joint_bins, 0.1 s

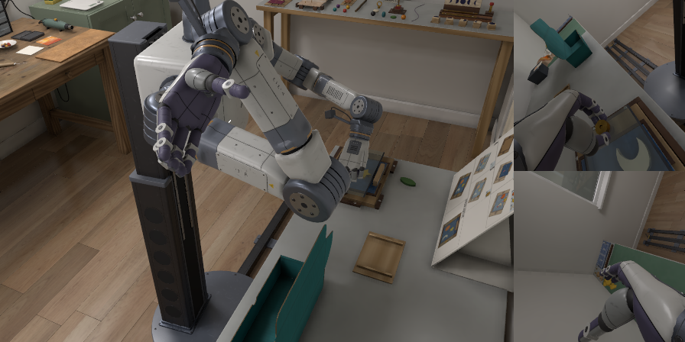R joints 79 13 14 131 108 107 -96, 300 -533 644, 66 -75 5, -62 -58 -53, 96, tips 15 -12 123, 21 106 124, 4 106 125, -13 107 122, -28 104 102. L joints 24 51 -42 112 84 -72 -58, 393 173 52, 0 0 -100, 12 99 0, 19, tips 16 -29 124, 24 -63 125, 6 -64 125, -10 -41 57, -22 -41 51. Torso joints 720. Base. Camera 524 -985 940, -27 76 -59, 95 31 -3

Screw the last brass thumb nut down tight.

128 128 128 128 128 128 128 255 128 128 128 128 128 128 128 128 128 128 128 128 128 128 128 139 120 119 118 133 106 99 10 128 128 128 128 128 128 128 128 128 127 127 127 128 128 128 128 128 128 128
